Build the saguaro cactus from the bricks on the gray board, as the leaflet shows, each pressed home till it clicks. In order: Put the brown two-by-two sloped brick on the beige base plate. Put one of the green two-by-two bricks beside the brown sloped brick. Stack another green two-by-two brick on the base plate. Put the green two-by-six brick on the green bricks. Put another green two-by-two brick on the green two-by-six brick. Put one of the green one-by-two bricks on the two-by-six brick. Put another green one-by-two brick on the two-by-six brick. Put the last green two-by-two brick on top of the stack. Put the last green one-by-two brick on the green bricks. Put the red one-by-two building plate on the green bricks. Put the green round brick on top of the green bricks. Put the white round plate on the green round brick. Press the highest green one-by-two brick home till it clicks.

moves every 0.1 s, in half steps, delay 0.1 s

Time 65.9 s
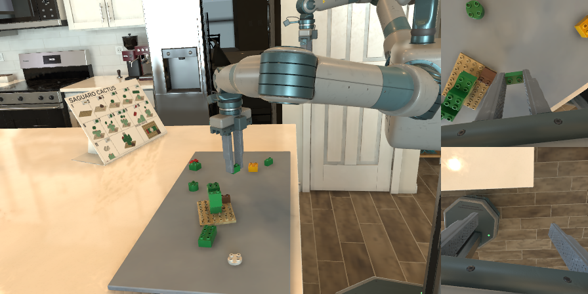C520 R590567657500600500536500593128e674491671 L500608497501600500578499563030e531530419

L425476419500588502500e518510467
L439488431500580502500
L458502453498562502500
L474512469498540502500
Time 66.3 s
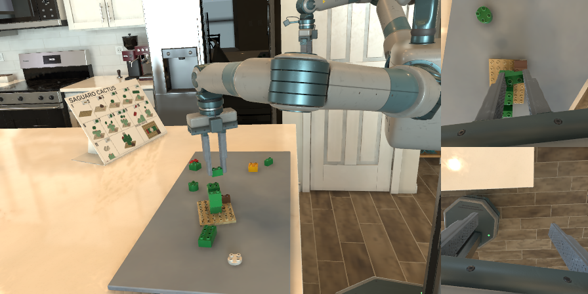C520 R590566657500600500536500593128e674491671 L488606486500600501598499522030e534532414

L488512485498522500500
hold
hold
hold
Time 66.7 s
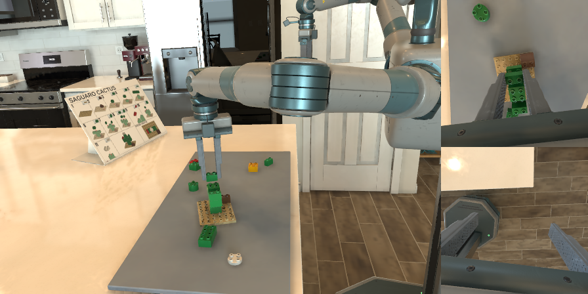C520 R590567657500600500536500593128e674491671 L487608484500600500599500513030e534533414

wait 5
L502506502
L502512502
L502518502
L502518500
